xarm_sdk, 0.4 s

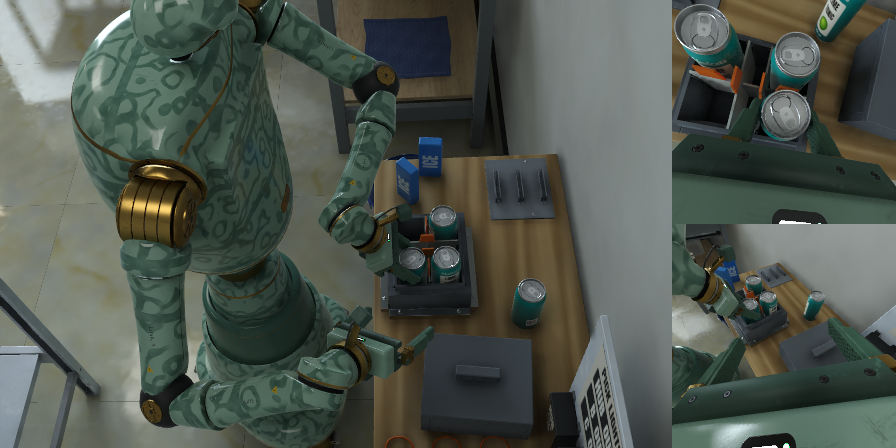R 397 -269 272, 42 76 -50, 91 -33 26, 110. L 398 -53 112, 58 9 -81, 16 -99 0, 57. Base. Camera 500 -828 1397, -17 55 -82, 98 16 -10
right.set_servo_cartesian([397.3, -269.2, 271.9, 152.6, -56.0, 93.1])
right.set_gripper_position(850)
left.set_servo_cartesian([398.4, -52.9, 111.7, -179.9, -35.8, 8.9])
left.set_gripper_position(441)
base.move(0.0, 0.0, 0.0)

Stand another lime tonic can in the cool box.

right.set_servo_cartesian([397.2, -269.2, 272.0, 152.6, -56.0, 93.1])
left.set_servo_cartesian([398.5, -52.8, 110.1, -179.9, -35.8, 8.9])
left.set_gripper_position(542)
base.move(0.0, -0.1, 0.0)
